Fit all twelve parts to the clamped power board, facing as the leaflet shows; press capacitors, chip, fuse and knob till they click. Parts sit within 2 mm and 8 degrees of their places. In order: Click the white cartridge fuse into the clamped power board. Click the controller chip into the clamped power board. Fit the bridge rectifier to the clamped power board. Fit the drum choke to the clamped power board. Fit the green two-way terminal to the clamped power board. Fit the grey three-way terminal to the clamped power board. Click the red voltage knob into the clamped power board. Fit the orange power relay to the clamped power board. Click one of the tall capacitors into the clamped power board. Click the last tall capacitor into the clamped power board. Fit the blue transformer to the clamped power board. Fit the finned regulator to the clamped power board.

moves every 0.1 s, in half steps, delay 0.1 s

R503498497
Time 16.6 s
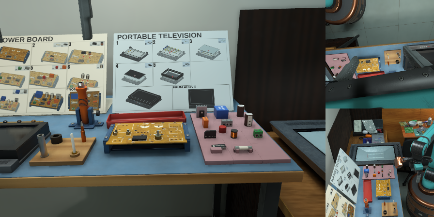C519 R456505337500600500401500489110

R518504504503492500500
R544516515507480501500
R571526525511468503500
R587534532514460506500
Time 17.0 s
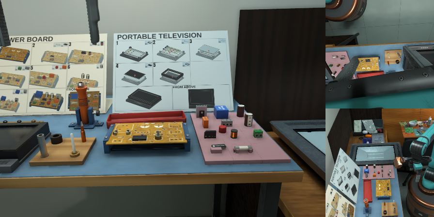C519 R460507339500600502401500483110

R595538535517456506500
R596542536517454506460
R598542535516454507460
R598542535516454507460
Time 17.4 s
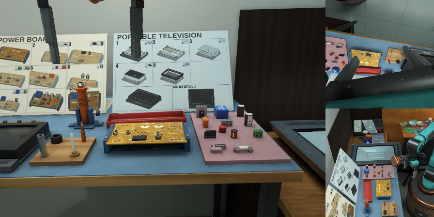C519 R475514344495599510409500459098

R599542536516454510460
R599542536516454510460
R599542536514456511473
R598544537514456511500
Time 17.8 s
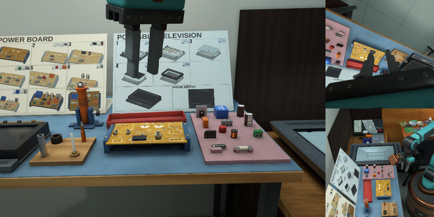C519 R491521351486598515423499436022

R598544537513454513500
R601546537511454511500
R601548537510454513500
R601548537510454513500
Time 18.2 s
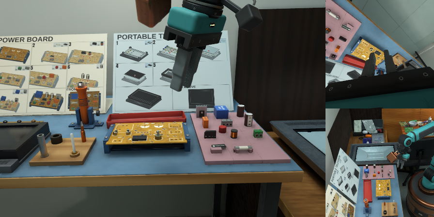C519 R508529357475595516443499418022

R601550537509454514500
R602552539507454515500
R604558540506456514500
R604562540506456514500
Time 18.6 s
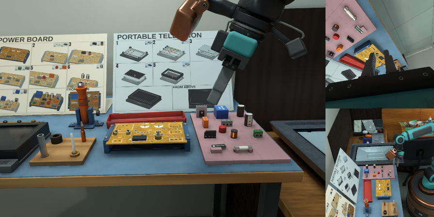C519 R525538363463592512467499406022

R596564536504458513500
R588562533503462511500
R570560526501470510500
R550556518500480506500
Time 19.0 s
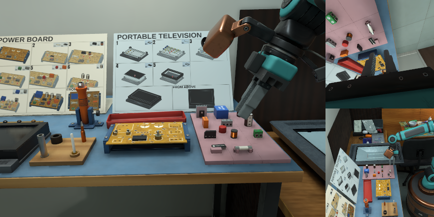C519 R540548370453588505489500401022

R530544510500488503500
R514524503
hold
hold
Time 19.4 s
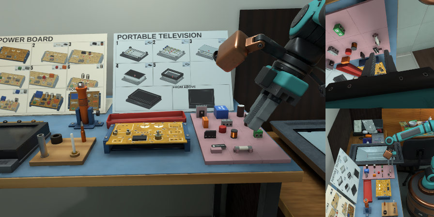C519 R546555372451587502497500400022

hold
hold
hold
R500496497
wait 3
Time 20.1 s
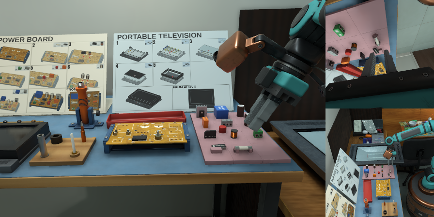C519 R546555371451587502497500400022

R497502500
R487528502
R477556506500498500500
R479566504
R487556504
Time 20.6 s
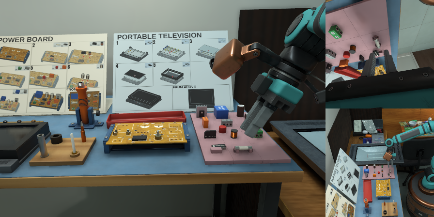C519 R543561372451587501497500400022

R496538499
R499528499
R501518499
R500510500
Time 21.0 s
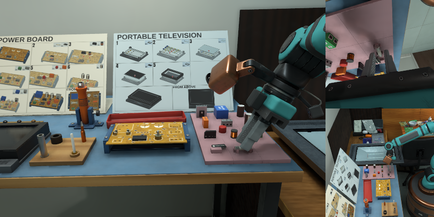C519 R542568373451587501498500400022

hold
R500500497
R500500497500500500478
hold
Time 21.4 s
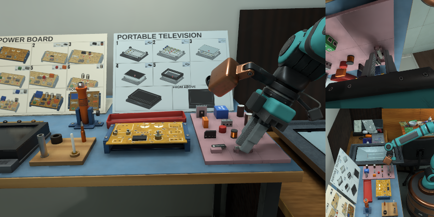C519 R542569373451587501498500400021

hold
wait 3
R500486497
R497472500
R483452503
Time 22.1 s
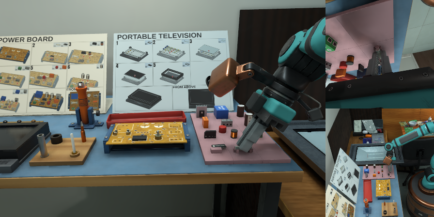C519 R542569373451587501498500400009

R462442507
R429440515
R401446521
R379456526
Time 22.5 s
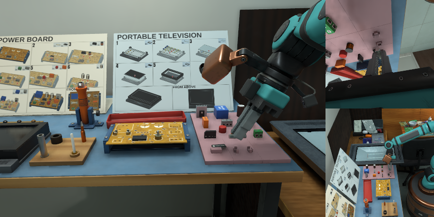C519 R537561374452587501498500400009

R369468528
R364476529
R364482529
R363488528
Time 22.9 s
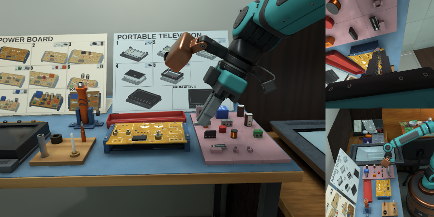C519 R517555379452588501498500400009

R362492529
R362498529
R367504529500500503500
R379508526
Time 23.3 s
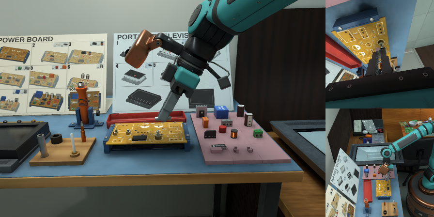C519 R494553384452588501498500400009

R393514524
R415520518
R436524513
R463522506
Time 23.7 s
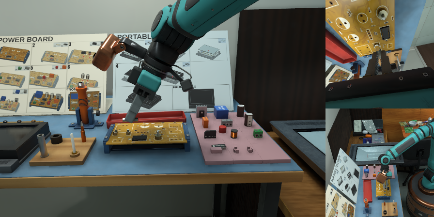C519 R475556389452588501498499400009

R483516503
R497508500
hold
hold
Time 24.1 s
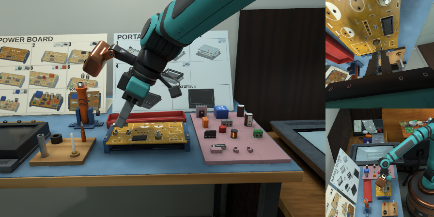C519 R471559390451587501498500400009

hold
R501498499
hold
hold
R503498497
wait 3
R503500500
R503504500
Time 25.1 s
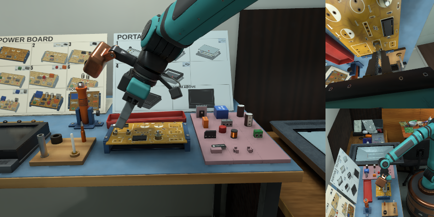C519 R471560390451587501498500400009

R503506500
R503506500
R503504500
R501504499
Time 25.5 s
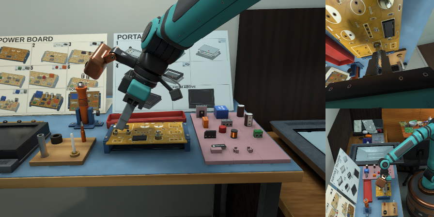C519 R471561390451587501498500400009

hold
hold
hold
R501500499
R501502499
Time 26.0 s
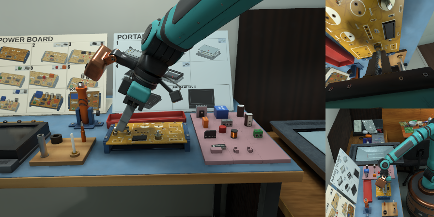C519 R471562390451587501498500400009

R501504499500502500500
R501506499
R501510499
R501512499
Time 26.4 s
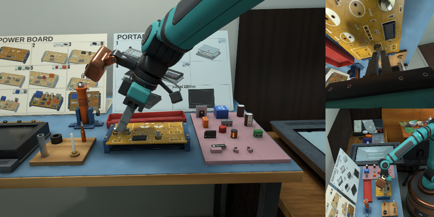C519 R471562390451587501497500400009

R501514499
R501514499
hold
hold
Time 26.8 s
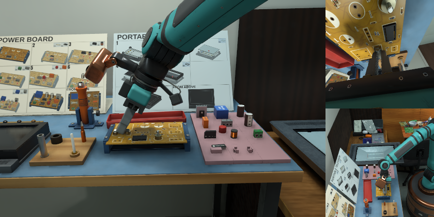C519 R471563390451587501497500400009

R501504499
R501498499
R501494499
R501492499
R501492499501500499500
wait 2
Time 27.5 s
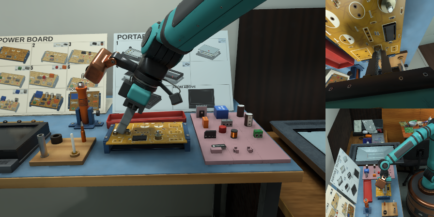C519 R471563390452587501497499400009

hold
R501492499501500501510
R501492499500500503508
hold
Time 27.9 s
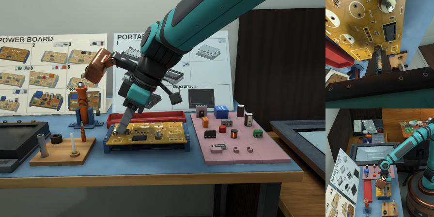C519 R471563390452588501497500400018

hold
R501494499500500500500
R501484499
R513472496500508497500
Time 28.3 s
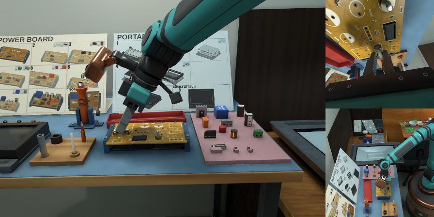C519 R471563390451587501497500400017

R532464493500522492500
R558462487498540487500
R580468484497554480500
R596478479494566477523
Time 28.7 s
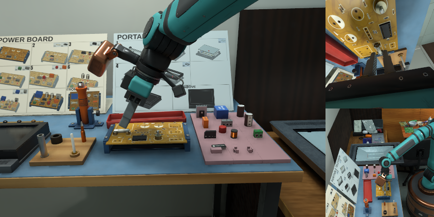C519 R475558389455589505487500401017

R604486479493572476500
R610492476490576476500
R612496478487578476500
R614500478483578478500
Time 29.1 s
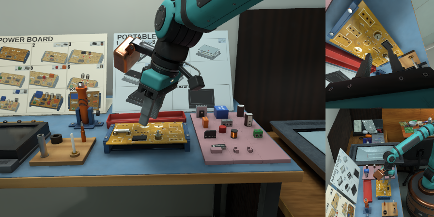C519 R491555386471594516450499413040

R614506478481578479500
R614510478479578482500
R613516476477578483500
R609524478477574486500
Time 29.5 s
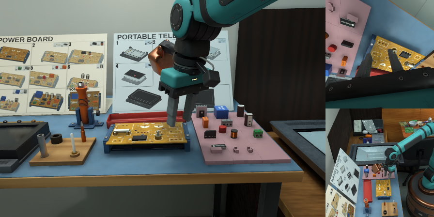C519 R509556382488598515417499444040

R599532479477568489500
R582538482480556492500
R559542485486540494500
R538538490490524496500
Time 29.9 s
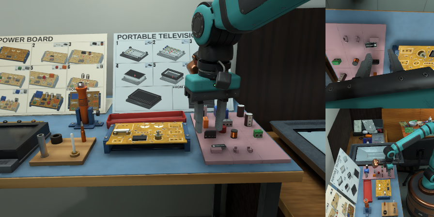C519 R526561379498600504402499481040

hold
R507510499
R501502499500502500500
hold
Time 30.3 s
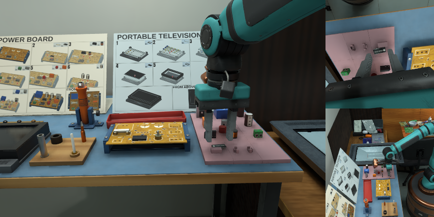C519 R531566378500600500400500491040

hold
R501504499
R501510499
R501516499
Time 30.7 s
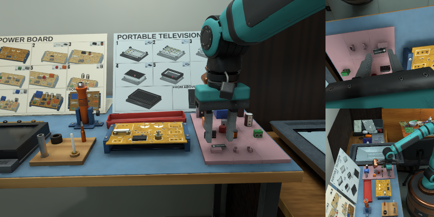C519 R531566378500600500400500492040

R500516497
R500514497
R500508497
hold
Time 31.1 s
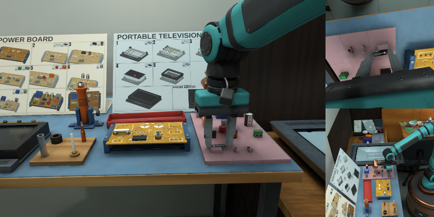C519 R531569378500600500400500492040

hold
R501498499500500500479
hold
R500500500
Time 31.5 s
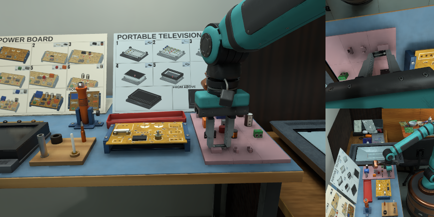C519 R531570378500600500400500492031

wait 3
R501486499
R499472499
R490448499
R475430500
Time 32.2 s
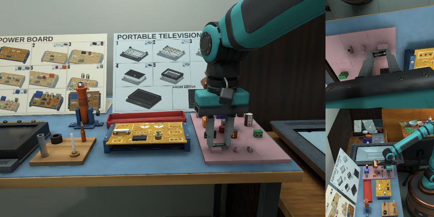C519 R530568378500600500400500492031

R442424505500504500500
R408426508500506500500
R381444510500508500500
R369462511499508501500
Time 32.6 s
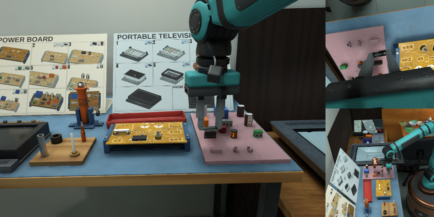C519 R523557379500600500400500494031

R363482511499508501500
R363498511499510501500
R374514511
R391528508500508503500
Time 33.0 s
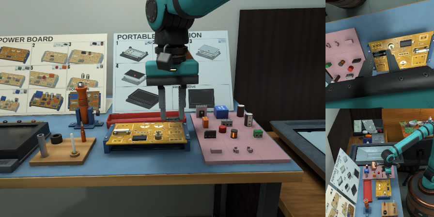C519 R501553381501600500400501498031

R421540506
R449544503
R475538500
R490526499
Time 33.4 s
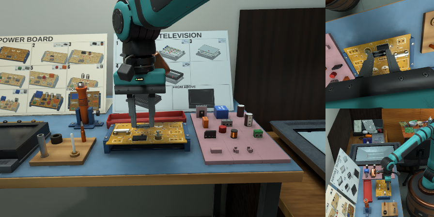C519 R485558383500600500400500502031

R499512499500502500500
hold
hold
hold
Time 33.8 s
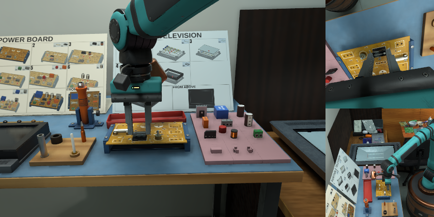C519 R484562383500600500400500503031

R501500499
R501500499500498500500
R501502499
R501504499
R501504499
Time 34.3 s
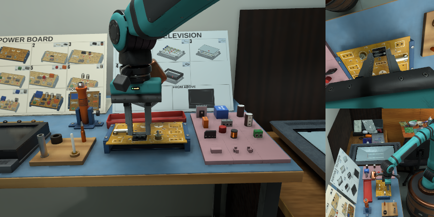C519 R484562383500600500400500502031

R501504499
R501504499
R501504499
hold
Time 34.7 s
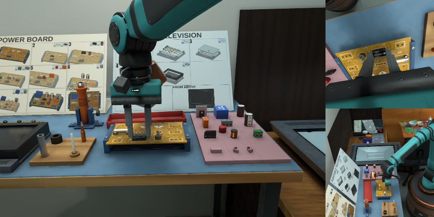C519 R484564383500600500400500502031

hold
R501506499
R501512499
R501514499
R501518499
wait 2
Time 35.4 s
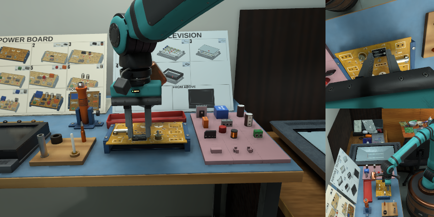C519 R484564383500600500400500502031

R501508499
R501500499
R501496499
R501494499
R501492499
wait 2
R501492499501500501510
R501492499501500501508
hold
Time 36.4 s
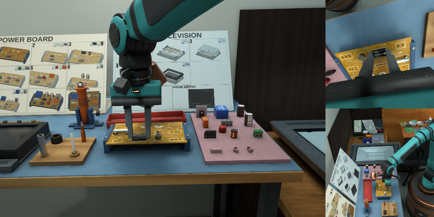C519 R484564383500600500400500502034

hold
R503498500
R504488499
R506478500501500499500
R520462503507500499500
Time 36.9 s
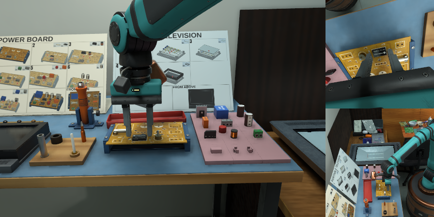C519 R484563383500600500400500502039

R540452508514500500503
R572452515524500501500
R601460520534500500500
R619474524540500500500
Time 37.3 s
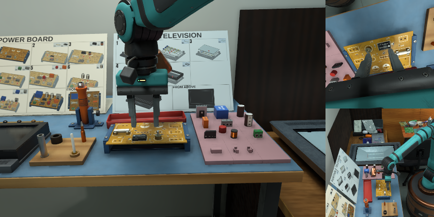C519 R489557384500600507400500502042

R628486527542500500500
R629498529544502498500
R625510527544502498500
R612520523538500498500
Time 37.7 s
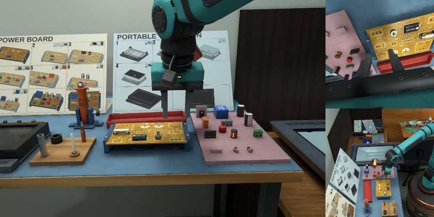C519 R509554389500596529400499502042

R595528518533500498500
R571534514524500498500
R548538508517500500500
R526528505510500499500
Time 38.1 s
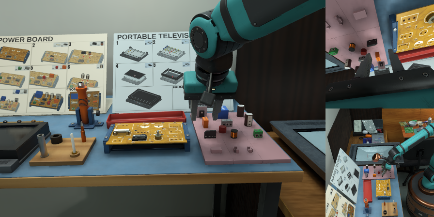C519 R525558392501588547400499502042

hold
hold
hold
hold
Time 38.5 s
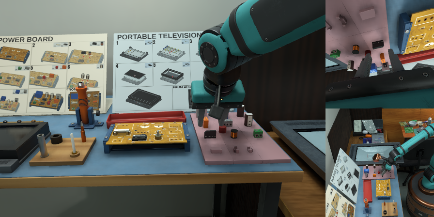C519 R528562393501586550400500502042

R500514497
R500528497
R501534499
R501526499
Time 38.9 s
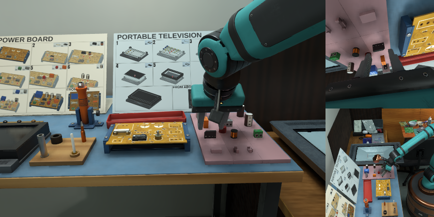C519 R528565393501586550400500502042

R501516499
R500510497
hold
hold
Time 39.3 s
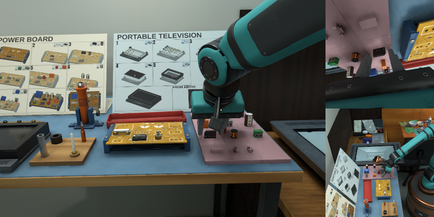C519 R529568393501586550400500502042

R501498499
R501498499500500500480
hold
R501500499
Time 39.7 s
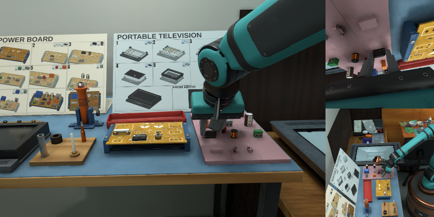C519 R529568393501586550400500502029

hold
R501500499500500500492
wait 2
R501486499
R499472499
R490450499
R475436497
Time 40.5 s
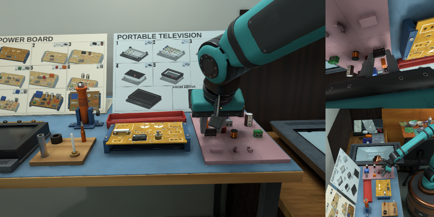C519 R528566393501586550400500502029

R445430496
R415436498
R390450498
R377466497
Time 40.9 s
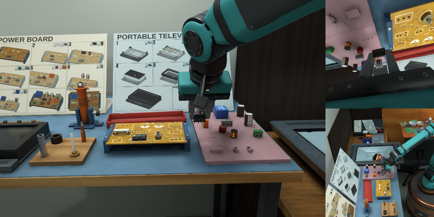C519 R519555393502586550400500502029

R373482495
R376494495
R387510498
R402520497
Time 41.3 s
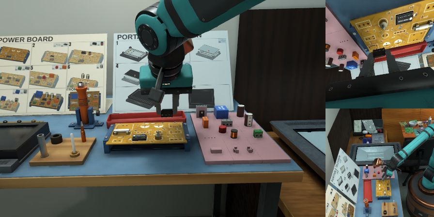C519 R498553393502586550400501503029

R426530498
R450534496
R475532497
R491522497
